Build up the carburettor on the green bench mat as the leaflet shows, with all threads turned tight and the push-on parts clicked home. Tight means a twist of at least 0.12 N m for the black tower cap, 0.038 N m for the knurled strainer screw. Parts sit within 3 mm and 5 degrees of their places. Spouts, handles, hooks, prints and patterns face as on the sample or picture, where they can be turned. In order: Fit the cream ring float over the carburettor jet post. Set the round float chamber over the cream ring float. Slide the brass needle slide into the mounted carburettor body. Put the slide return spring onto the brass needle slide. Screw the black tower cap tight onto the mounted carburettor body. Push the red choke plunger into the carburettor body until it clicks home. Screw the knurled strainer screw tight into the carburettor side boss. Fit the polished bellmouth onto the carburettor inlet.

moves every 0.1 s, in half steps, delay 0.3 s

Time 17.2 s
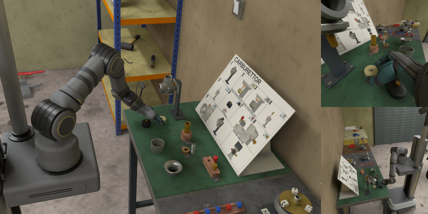C534 R514720547563569534548500412018t513518605i513560605m505536557e461629504

R519474463
R530474446
R537488433
R539502432
R534518441
R528526454500502500500
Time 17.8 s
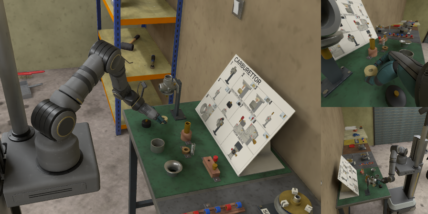C534 R516716543563569534548500412018t513518605i512560605m505536556e462624502

R518528473
R510526487
R504518496
R500514497t500504499i501496499
Rt500501500i500499500
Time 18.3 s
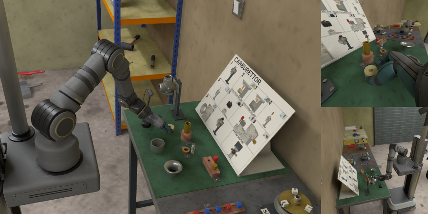C534 R523719532564569534547500412018t513518605i512560605m505536556e465623498

R500502500500498500500t500499500i500501500
R501500499t500499500i500501500
R501500499500498497500t500498500i500502500
R500500497505500489500t500497500i500502500
R497502497512500479500t500493500i500506500m500500501
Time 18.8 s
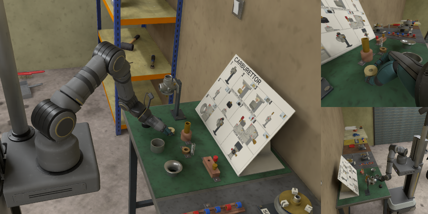C534 R523722531564569534547500412019t513517605i512561605m505536556e465625499

R497504497518502470500m500500503
R497504497519500466500m500500504e493532524
R497502497521500464500t499498500m500500504
R497502497519500466500m500500503
R499502499514500477500
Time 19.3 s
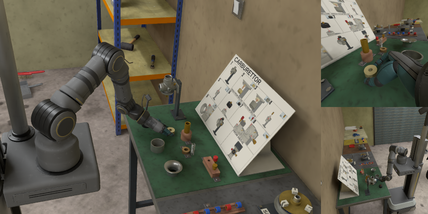C534 R523722531570561538548500412027t513512605i512566605m505536557e464627502

R500500497507500487500
Rt500501500
hold
R501500499m500500501
Rt500503500i500497500
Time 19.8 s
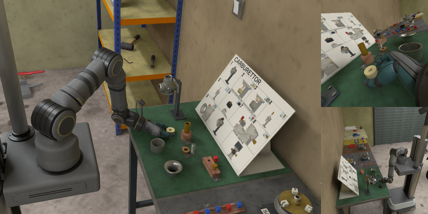C534 R523722531580541543547500412030t512510605i513568605m505536562e463633506

R501502499t500505500i500495500
R503502497
Rt500505500i500495500
Rt500504500i500495500
Rt500504500i500495500
Rt500504500i500495500
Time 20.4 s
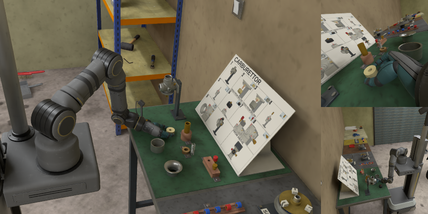C534 R523723531580541543547500412024t513514605i513564605m505536562e463634506

Rt500502500i500498500
Rt501506499i501494499m500500498
R501490499t501510498i502490498m500500497
R501482499t501511498
R501480499t500512497i501488497m500500497
Rm500500497
hold
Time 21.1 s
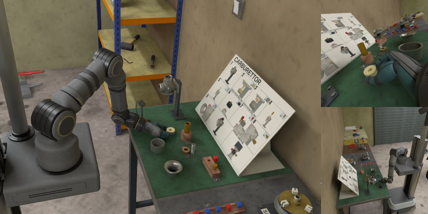C534 R523723531580541543547500412018t513518605i513560605m505536561e463634506

Rt501511498m500500497
hold
R500498500
R499488507m500500498
R497478517
R496466538500502500500
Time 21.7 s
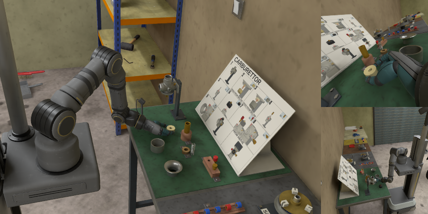C534 R523720531580541543547500412017t512518604i513559605m505536556e462631505

R492458560m500501499
R489452584
R485450599500502500500
R482452602501502501500
R482454594503504500500
